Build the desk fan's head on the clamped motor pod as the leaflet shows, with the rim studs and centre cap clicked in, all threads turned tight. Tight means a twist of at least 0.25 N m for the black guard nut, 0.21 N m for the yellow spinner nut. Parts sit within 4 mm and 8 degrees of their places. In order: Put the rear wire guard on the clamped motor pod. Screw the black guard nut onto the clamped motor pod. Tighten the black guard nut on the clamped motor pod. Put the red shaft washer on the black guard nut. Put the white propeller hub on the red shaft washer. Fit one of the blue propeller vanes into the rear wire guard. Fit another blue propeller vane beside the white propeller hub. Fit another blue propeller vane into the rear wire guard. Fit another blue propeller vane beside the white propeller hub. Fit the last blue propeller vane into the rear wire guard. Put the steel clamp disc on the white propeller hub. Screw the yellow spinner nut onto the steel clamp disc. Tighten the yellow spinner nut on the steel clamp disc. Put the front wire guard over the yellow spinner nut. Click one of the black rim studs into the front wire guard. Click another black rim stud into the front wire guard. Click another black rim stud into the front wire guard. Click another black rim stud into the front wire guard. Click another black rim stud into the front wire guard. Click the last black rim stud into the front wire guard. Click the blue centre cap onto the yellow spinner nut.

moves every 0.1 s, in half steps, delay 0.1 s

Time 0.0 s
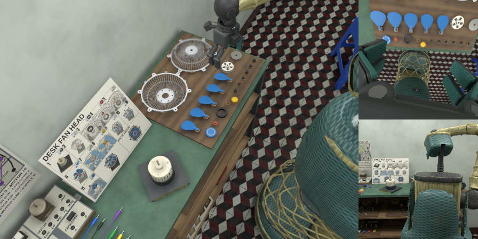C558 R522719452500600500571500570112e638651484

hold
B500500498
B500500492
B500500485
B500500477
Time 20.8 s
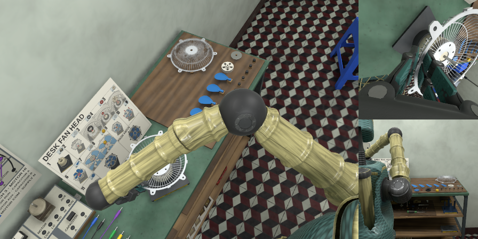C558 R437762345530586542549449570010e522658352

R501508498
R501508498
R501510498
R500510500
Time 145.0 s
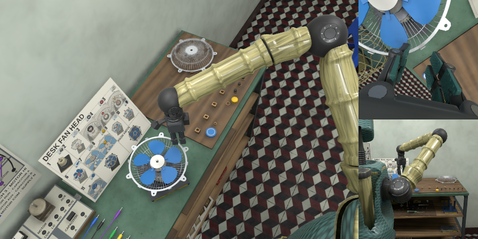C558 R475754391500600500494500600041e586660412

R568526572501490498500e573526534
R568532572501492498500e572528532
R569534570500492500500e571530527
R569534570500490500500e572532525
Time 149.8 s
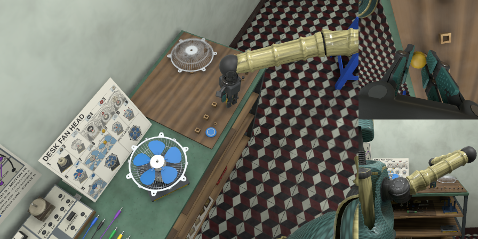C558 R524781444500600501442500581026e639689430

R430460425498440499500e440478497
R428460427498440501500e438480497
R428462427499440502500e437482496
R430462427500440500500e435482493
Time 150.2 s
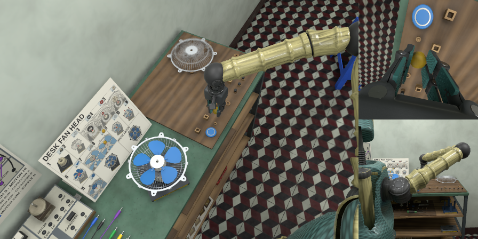C558 R509772428500600500412500547026e625683430

R430462425500440500500e434482491
R430460427498440501500e432484490
R430460427498440501500e432488490
R430462427500440500500e429488487
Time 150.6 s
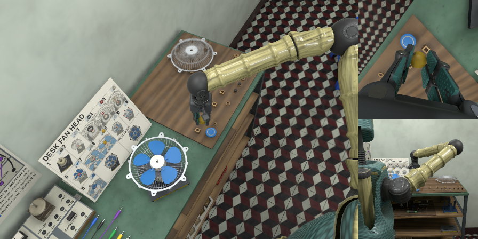C558 R494764412500600500400500503026e611679428

R430464425500440500500e427490485
R428462425498438499500e426490482
R430466427500440500500e425494480
R428472425499438502500e423500479
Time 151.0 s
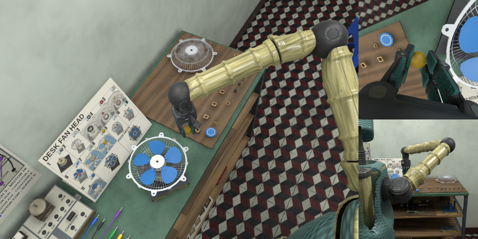C558 R479756395500600500410500457026e594677424

R427478422498438501500e419504476
R426482424500438500500e418506474
R428488425500438500500e418510474
R435492431499444502500e424512474
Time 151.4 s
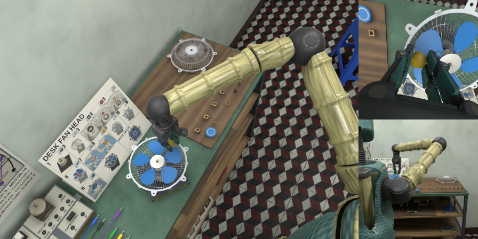C558 R465751381500600500434500424026e576677419

R451502448499458502500e445512480
R470508468499474502500e466512488
R487506486500488500500
R499504496500496500500
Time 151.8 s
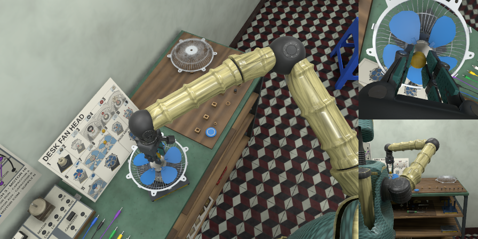C558 R452751367500600500468500405026e563679414

R500500500
hold
R500500500
R502502499
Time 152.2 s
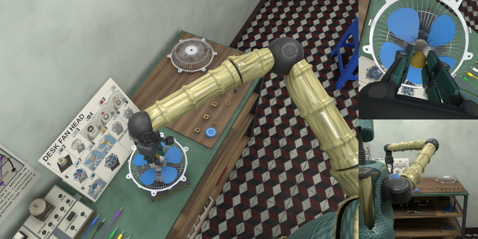C558 R452751366500600500470500405026e562680414

R503504497
R503506497
R501506498
R500506500
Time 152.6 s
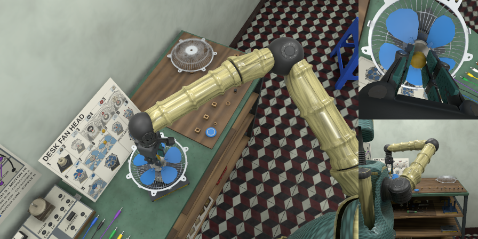C558 R452752366500600500470500405026e562680414

R500508500
R500508500
R500510500
R500500500
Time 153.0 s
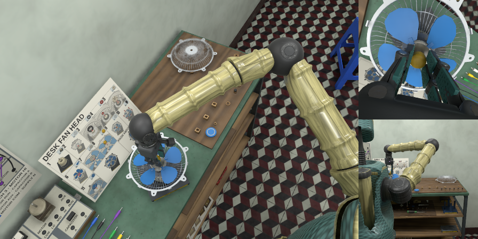C558 R452753366500600500470500405026e562680414

hold
hold
hold
hold
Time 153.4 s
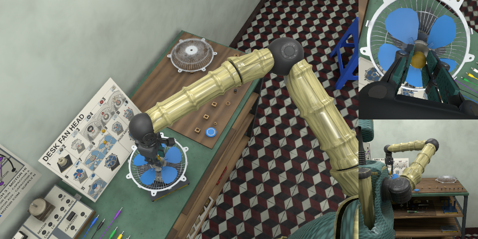C558 R452753366500600500470500405026e562680414

hold
hold
R501502498
R501504498
R500504500
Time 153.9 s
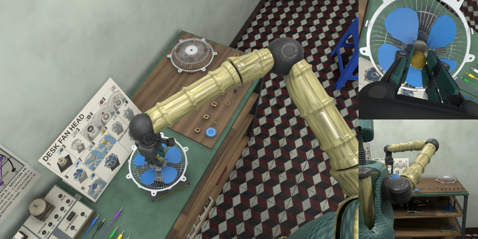C558 R452753366500600500470500405026e562680414

R500504500
R500504500
R501504498
R501504498
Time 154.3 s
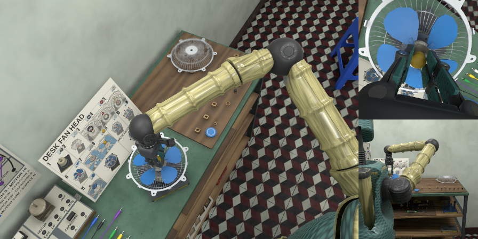C558 R452754366500600500470500405026e562680414

R501504498
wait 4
R500506500
hold
R500504500
hold
hold
hold
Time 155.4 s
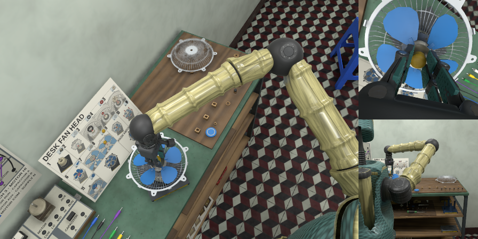C558 R452755366500600500470500405026e562681414

R502504501
R501506498
hold
R499504498
R498504499
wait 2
R498504501
R499506504
hold
R501504502
hold
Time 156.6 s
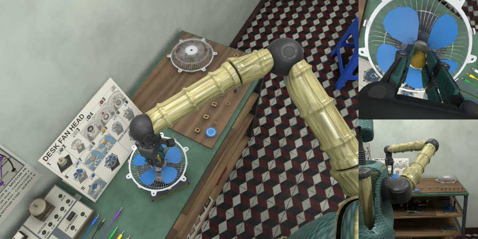C558 R452755366500600500470500405026e562681414

R501506502
R504506501
R504504501
R504504499
R505506497
R503504497
hold
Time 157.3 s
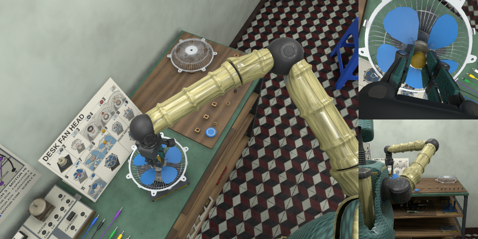C558 R452755366499600500470500405026e562680414

R501504498
R498506499
R496504499
R496504501
hold
R498506501
R496506501
R494506500
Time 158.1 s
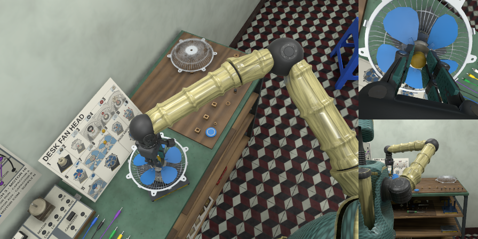C558 R452755366500600500470500405026e562680414

R492504500
R498500499
hold
hold
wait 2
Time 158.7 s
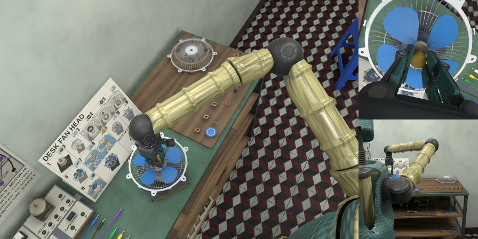C558 R452755366500600500470500405026e562680414

R498502499
R498504499
R498506499
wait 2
R498504499500544500500
R499502498500588500500e501470484
R499502498500604500500
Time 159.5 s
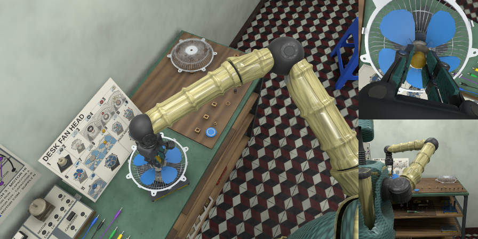C558 R452755366500600500458500409026e562678413

R499502496500606500500e500460477
R499502496502608501500
R499502496500608500500e498456470
R499502496500608500500
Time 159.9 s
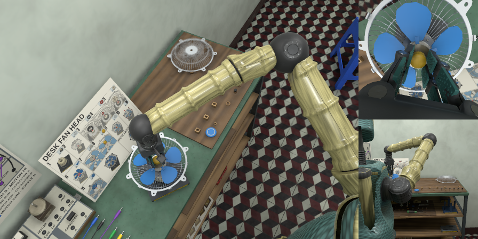C558 R452755366500600500403500477026e562669408

R499502496502608501500e497454462
R497502495500608500500
R498502493500612500500e495452455
R498502493502612501500
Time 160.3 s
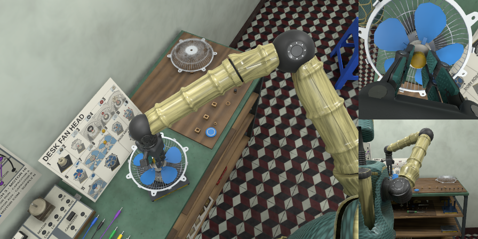C558 R452755366500600500417500556026e561660400

R498502493500614500500e491448445
R498502493500612500500
R498502493500612500500e486452435
R496502493500614500500
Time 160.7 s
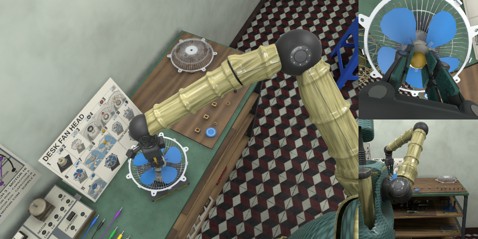C558 R452755367500600500488500599026e560649388

R496502493500614500500e482456426
R496502493500614500500
R496502491500612500500e479462421
R496502491500614500500e477464416
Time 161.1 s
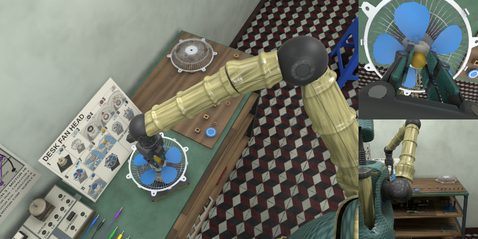C558 R452755367500600500568500573026e557639373

R496502491500614500500e474468411
R496502491501612498500e473474409
R496502491500612500500e471480408
R497502489501614498500e470484404
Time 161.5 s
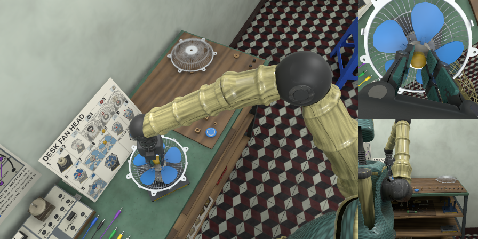C558 R452755367500600500600500507026e552632355

R497502489501614498500e468490403
R497502489500588500500
R497502489500542500500
hold
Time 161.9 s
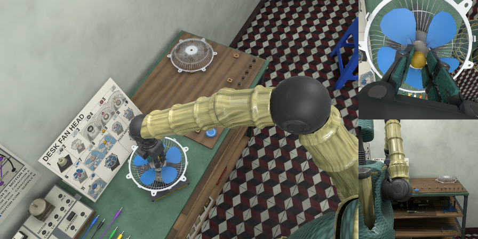C558 R452755367500600500573500432026e547630337

hold
R499500498500500500500
hold
R499500498
